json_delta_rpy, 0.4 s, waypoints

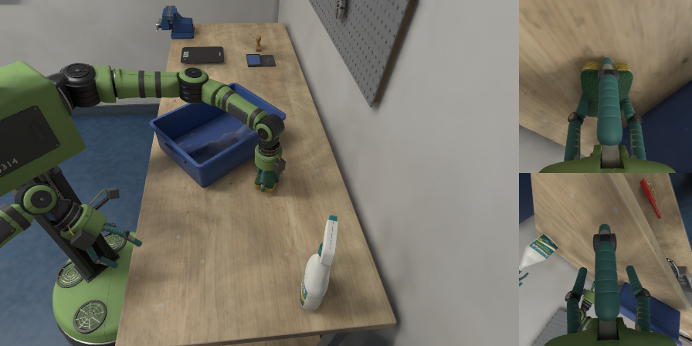R 433 25 976, 47 34 -81, -65 -48 -58, 80. L 524 486 899, 0 0 -100, -65 -76 0, 60. Camera 919 -80 1690, -41 54 -74, 78 63 3

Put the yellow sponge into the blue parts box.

{"right": {"position": {"x": 0.5, "y": 0.1, "z": 0.2}, "rotation": {"roll": 0.1, "pitch": 0.0, "yaw": 0.0}}, "left": {"position": {"x": -18.9, "y": 4.3, "z": 79.1}, "rotation": {"roll": 0.0, "pitch": 0.1, "yaw": 0.0}, "grip": 0.55}}
